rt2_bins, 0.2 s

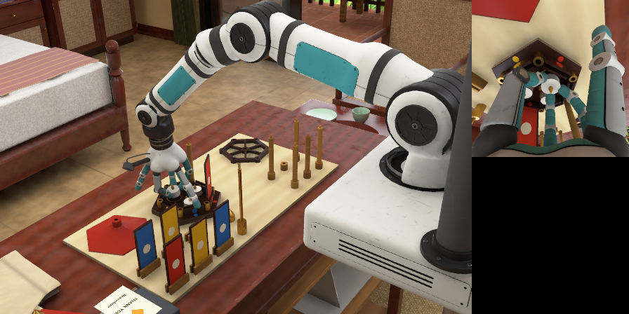R 721 -55 63, 2 -16 -99, 14 -98 16, 27, tips 0 -22 146, 95 -31 143, 13 18 146, -12 17 146, -96 -31 142. Base. Camera -240 844 875, 56 -68 -49, -78 -62 -4

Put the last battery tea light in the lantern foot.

0 129 128 127 128 128 128 235 128 128 128 128 128 128 128 128 128 128 128 128 128 128 128 128 128 128
